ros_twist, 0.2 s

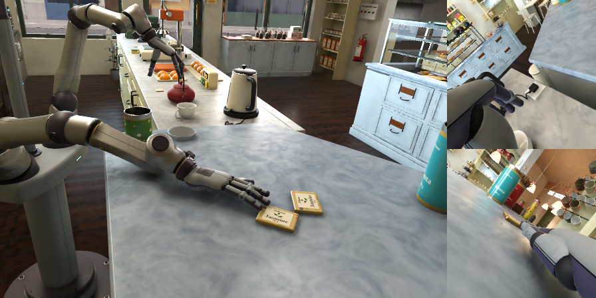R 859 -401 955, 46 -11 -88, 85 -23 48, 29, tips 61 114 82, 33 157 108, 6 162 118, -21 153 113. L 491 219 1149, 0 0 -100, -99 -17 0, 106, tips 17 12 136, 28 -115 137, 6 -116 138, -18 -116 134. Camera 903 -1116 1473, -10 90 -43, 99 14 6

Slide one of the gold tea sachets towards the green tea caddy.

right_twist: {linear: {x: -0.018, y: -0.058, z: -0.002}, angular: {x: 0.00, y: 0.01, z: -0.07}}
right_gripper: {position: 0.028}
right_thumb: {thumb_x: 0.000, thumb_y: 0.000, thumb_z: 0.000}
right_index: {index_x: 0.000, index_y: 0.000, index_z: 0.000}
right_middle: {middle_x: 0.000, middle_y: -0.012, middle_z: 0.018}
right_ring: {ring_x: 0.000, ring_y: 0.000, ring_z: 0.000}
left_twist: {linear: {x: 0.000, y: 0.000, z: 0.000}, angular: {x: 0.00, y: 0.00, z: 0.00}}
left_gripper: {position: 0.106}
left_thumb: {thumb_x: 0.000, thumb_y: 0.000, thumb_z: 0.000}
left_index: {index_x: 0.000, index_y: 0.000, index_z: 0.000}
left_middle: {middle_x: 0.000, middle_y: 0.000, middle_z: 0.000}
left_ring: {ring_x: 0.000, ring_y: 0.000, ring_z: 0.000}
